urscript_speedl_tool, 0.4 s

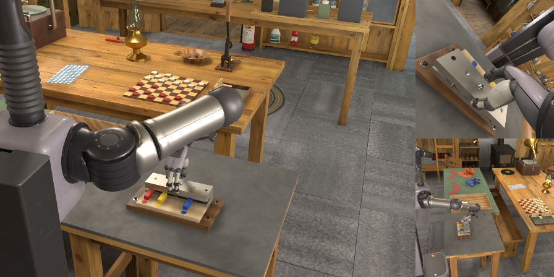R -58 754 1060, 2 100 -1, -34 0 -94, 46, tips 12 11 105, 19 70 105, 5 70 105, -8 36 47. Base. Camera 816, 2 49 87, 100 -3 0

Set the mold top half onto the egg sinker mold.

speedl(in_tool([0.000, 0.005, 0.015, 0.00, 0.00, 0.00]), a=5)
rq_move(156)
set_thumb([0.000, 0.000, 0.000])
set_index([0.000, 0.000, 0.000])
set_middle([0.000, 0.000, 0.000])
set_ring([0.000, 0.000, 0.000])
set_base([0.000, 0.000, 0.000])
